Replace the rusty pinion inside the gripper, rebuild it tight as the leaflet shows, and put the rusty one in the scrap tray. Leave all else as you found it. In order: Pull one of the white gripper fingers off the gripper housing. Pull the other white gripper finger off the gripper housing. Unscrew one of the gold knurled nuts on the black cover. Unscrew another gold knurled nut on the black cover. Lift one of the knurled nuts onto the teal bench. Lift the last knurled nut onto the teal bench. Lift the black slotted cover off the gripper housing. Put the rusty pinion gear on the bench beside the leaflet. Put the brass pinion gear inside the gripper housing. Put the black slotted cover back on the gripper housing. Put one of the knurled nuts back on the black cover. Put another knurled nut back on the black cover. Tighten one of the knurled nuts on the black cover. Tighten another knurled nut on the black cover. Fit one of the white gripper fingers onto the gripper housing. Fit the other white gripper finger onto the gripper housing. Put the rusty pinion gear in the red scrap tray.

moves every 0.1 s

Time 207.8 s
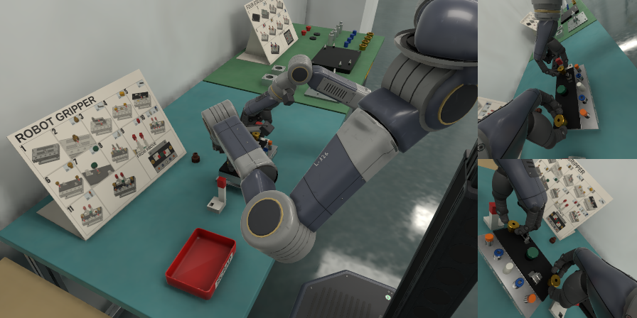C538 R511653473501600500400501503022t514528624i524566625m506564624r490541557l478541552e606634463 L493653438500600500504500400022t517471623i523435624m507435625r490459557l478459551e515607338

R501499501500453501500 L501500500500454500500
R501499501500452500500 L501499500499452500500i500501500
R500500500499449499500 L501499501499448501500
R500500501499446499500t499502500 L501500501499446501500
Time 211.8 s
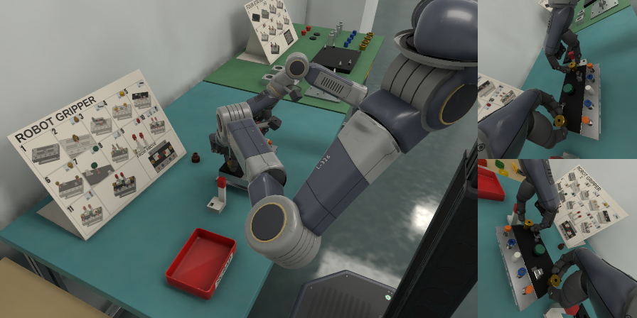C538 R511653474500600500403500477022t515527624i523566625m506564624r490542556l478542551e604634467 L493653438500600500529500404024t516473624i523434625m507434625r490457556l478458551e516608337

R501500501500452500500 L501499500500451500500t499500500i500499500r500500503l500501504
R501499501500448500500 L501500500500447501500r500501503l500501503
R500499501500446500500 L501500500499445501500l501503503
R500499501500445500500t500499501i500501501m500502502r500500502l500499502 L501500500499445500500t499500500i501498501r500502507l501501504e507515548
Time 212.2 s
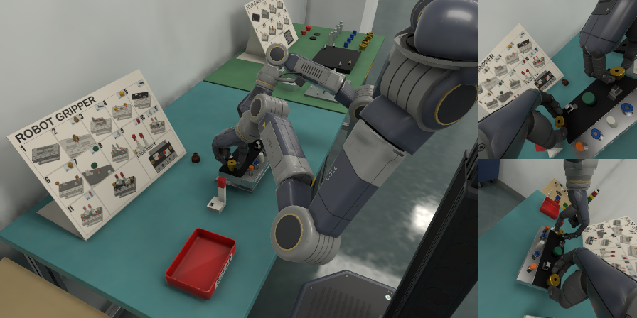C538 R511653474499600501446500416022t515528623i523566625m506564624r490542556l478542551e591629478 L493653438500600501588500452025t516474624i523433625m507433625r490458559l478460554e527622349

R501499500499449499500t500498501i500497501m500498502r500498510l501497509 L501501500499449500500i501502501m500504501l501501505
R501500499500456499500i500501500m500500501 L501501499499455500500
R501499499500471500500t500505499i500498499m500499499r500499506l501499505 L502501499499471500500i500505500m500504500r500500502
R502499500500491500500t501512497i499495498m500497498r500501499l500501499 L502500499499491500500t500495499i499502499m499501499
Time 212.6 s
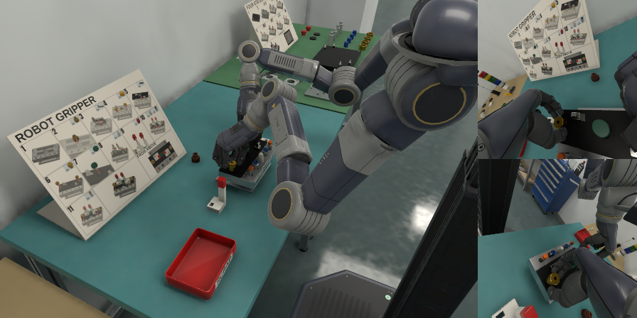C538 R511653474500600500507500400023t515527624i523567625m506564625r490540565l479539559e577619487 L493653438500600501599500514023t515474624i524436626m507436626r490460566l479461559e527623366

R502499499500513500500t502519495i499491498m500493497r500500497l501500497 L502500498499513500500t501488498i499504499m499504498r500500498l500500499e498499489
R502499499500533500500t501513496i499492498m500495498r500500497l501500497 L502500498499533500500i499503499m499505498r500500497l501500497
R502499499500546500500t502512496m500495498r500500497l501500498 L501500498499546500500t500491498e503499459
R502499499500552500500t503514495i499492497m499494497r500500497l500500498 L501499498500552500500t499490497i500503499m500505498r500500497l501499497
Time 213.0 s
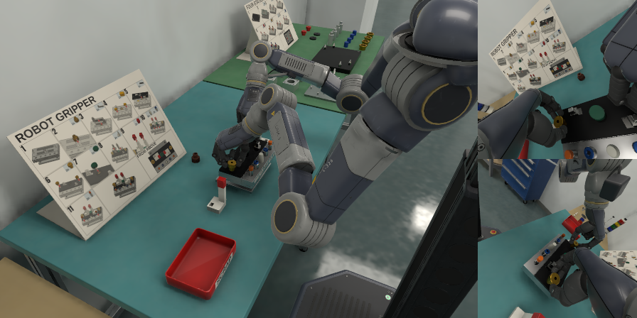C538 R511653474500600500466500406017t513532623i523565625m506563624r490540562l479539556e586626482 L494653438500600500596500472018t517470624i523438625m506437625r490460563l479461557e528623355

R501500498500555500500t504514495r500500497l500500498 L500500498500554500500t498488497i500504499m500506498r500500497e490483456
R501499498500555500500t505516495i499490497m500492497r500500497l500500498 L500500498500555500500t498487496i499505498m500507497l500500498
R501499498500553500500t505517495m500493498l500501498 L499500498500553500500t498485495i499505498m500508496r500499497l500500498
R500499498500549500500 L499500498501549500500t498483494i499506498m500509496l500499498
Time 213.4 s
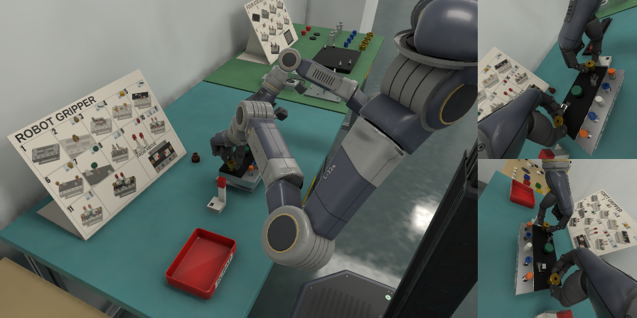C538 R512653474500600500408500460016t513532623i524564625m506561624r490540559l479540553e602633469 L494653438500600499546499411016t517469624i523439624m506437625r490460560l479460554e520613339

R500499498500547500500m500494498r500501498l500501498 L498500498501547499500t497484494r500499497l500499498
R500499498500546501500 L497500499500546499500t497484495l500499498
R499499498501546501500e504501488 L497499500501546500500r500499498
R499499498501549500500t505518495r499502499l500501499e492499489 L497499500501549500500
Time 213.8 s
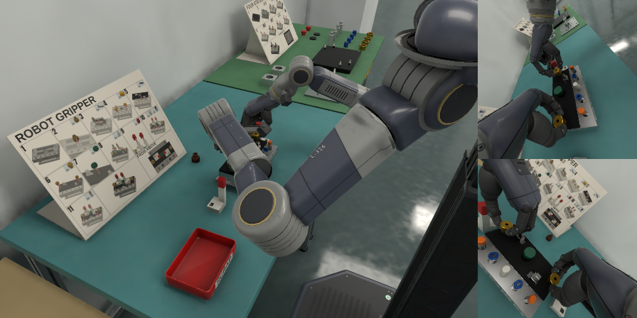C538 R512653474500600499404501529016t514531623i524564625m506561624r491541557l479541551e607635463 L494653438500600499478499402016t517469624i524439624m506437625r490459557l478459552e509601340

R499499497501552500500 L497499500501552500500
R498499498501549501500 L497499501501549499500t495485495r500499499l500499499
R498499498501542501500t505515495i498492498m500495498 L498499502501543499500t496487496i499506498m500508497
R498499499500526501500t502507498i499497499m500498499 L498499502501526500500t498495498i499502499m500504499
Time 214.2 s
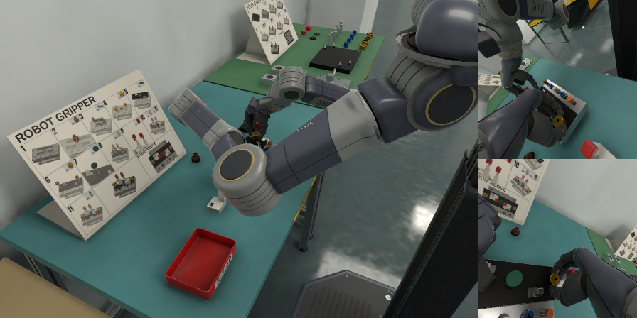C538 R512653474500600500447500585016t513531624i524564625m506561624r490542556l478542551e598633461 L494653437500600500419500441016t517469624i524438624m506436625r490457556l478458551e501595356

R498499499500506500500t501500500i500501500m500501500 L499499502500506500500t500501500i500499500m500499500r500501501l500501501
R498499499500483500500t501499500i501502500m500502500 L499499501500483501500t500502500i500498500m500498500e503503485
R499499499500464500500t501498500i501503500m500502500 L499499501500464501500t499502500m500498500
R500499499500454500500i500502500m500501500 L500499500500454500500e516513460
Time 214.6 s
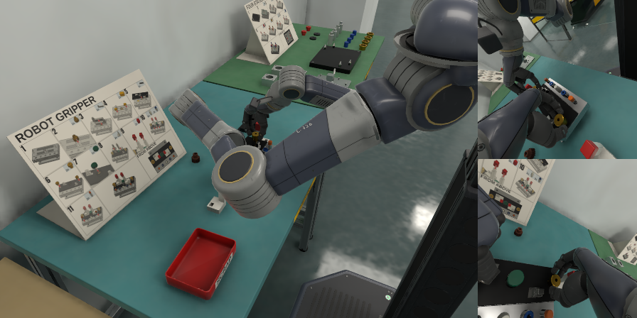C538 R511653473501600499431501573021t513528624i524565625m506564624r490542556l478542551e601634461 L493653438500600499432499426021t518471624i524435625m506434625r490458557l478459552e503597351

R501499500500451501500i499500500 L502499500500451500500t500501500
R501499501500451501500i500499500e513501506 L502499500501452500500e525520471
R501499501500453501500 L502499500501453500500e527525480
R501500501500454501500t500501500e493498515 L501499501500454500500
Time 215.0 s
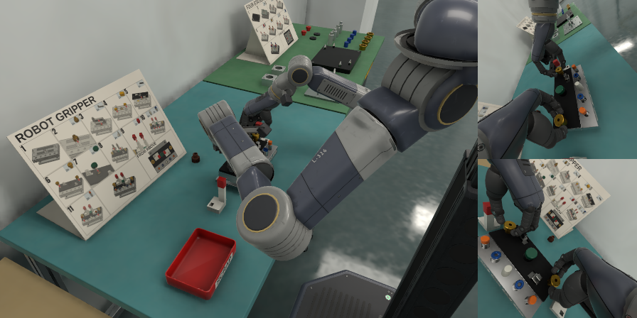C538 R511653473501600500400501508022t514527624i524566625m506564624r490542556l478542551e606634463 L493653437500600500499500400022t517471624i524435625m506434625r490458557l478459552e513605338

R501500501500453501500 L501499501500453501500e525527501
R501500502500453500500t500502499 L501499501500452501500
R501499500499450500500 L500499501500449500500
R501499501499446500500 L500500500499447500500
